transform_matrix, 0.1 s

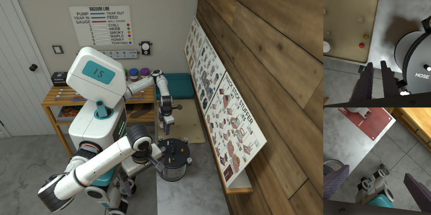R 359 -338 1295, 0 0 -100, -72 -70 0, 128. L 377 161 1029, 0 0 -100, 52 -85 0, 18. Base. Camera 481 -702 1997, -11 75 -66, 99 15 -1
right matrix: 0.696 -0.718 0.000 0.359 -0.718 -0.696 0.000 -0.338 0.000 0.000 -1.000 1.295; gripper: 0.128
left matrix: 0.855 0.519 0.001 0.377 0.519 -0.855 -0.003 0.161 0.000 0.003 -1.000 1.029; gripper: 0.018
base: 0.000 0.000 0.000

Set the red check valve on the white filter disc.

right matrix: 0.696 -0.718 0.000 0.359 -0.718 -0.696 -0.001 -0.338 0.001 0.001 -1.000 1.295
left matrix: 0.854 0.520 0.002 0.377 0.520 -0.854 0.000 0.188 0.001 0.001 -1.000 0.982
